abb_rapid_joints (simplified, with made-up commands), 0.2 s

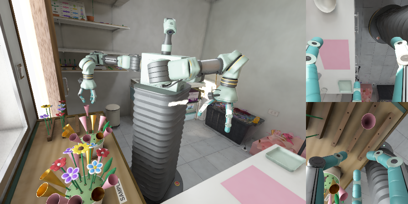R joints 95 85 -100 132 -128 105 43, 318 -404 220, 1 -3 -100, -88 48 -2, 47, tips 0 -31 147, 27 16 147, -27 16 147. L joints 93 -11 72 139 31 124 97, 254 400 325, 0 0 -100, 0 -100 0, 142, tips 0 82 147, 71 -41 147, -71 -41 147. Torso joints 453. Base. Camera 885 423 591, -81 -46 -36, -52 85 8
T_ROB_R: MoveAbsJ [94.9,85.0,-99.7,132.1,-128.1,105.4,42.6], v10, fine, tool0;
T_ROB_R: g_MoveTo 46.8;
T_ROB_R: Set_thumb [0.0,-31.5,146.9];
T_ROB_R: Set_index [27.1,15.6,147.1];
T_ROB_R: Set_middle [-27.2,15.8,147.0];
T_ROB_L: MoveAbsJ [93.3,-11.1,72.1,139.2,30.6,123.7,97.0], v10, fine, tool0;
T_ROB_L: g_MoveTo 142.1;
T_ROB_L: Set_thumb [0.0,82.0,146.6];
T_ROB_L: Set_index [71.1,-41.0,146.5];
T_ROB_L: Set_middle [-71.1,-41.0,146.5];
Set_torso [452.7];
Set_base [0.0,0.0,0.0];

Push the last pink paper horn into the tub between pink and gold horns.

T_ROB_R: MoveAbsJ [91.9,92.9,-100.8,126.1,-127.1,100.2,31.4], v300, fine, tool0;
T_ROB_R: g_MoveTo 47.2;
T_ROB_R: Set_thumb [0.0,-31.9,146.8];
T_ROB_R: Set_index [27.2,15.6,147.0];
T_ROB_R: Set_middle [-27.0,15.8,146.9];
T_ROB_L: MoveAbsJ [93.2,-11.1,72.2,139.1,30.7,123.8,97.1], v10, fine, tool0;
Set_base [0.0,-0.1,0.0];
